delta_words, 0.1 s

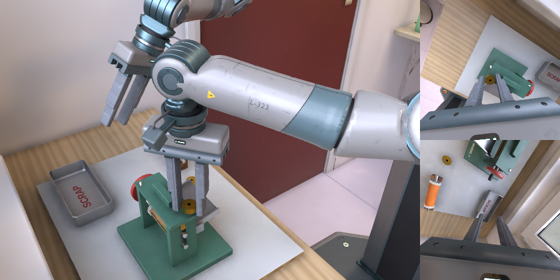R -206 450 721, -47 86 -19, -48 -43 -76, 40. L -41 501 513, 0 100 -1, -95 0 30, 33. Base. Camera 1428, -1 58 82, 100 1 0

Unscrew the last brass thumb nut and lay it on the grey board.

R right 0 L up 1 tipaway 1 cw 38 B500500500
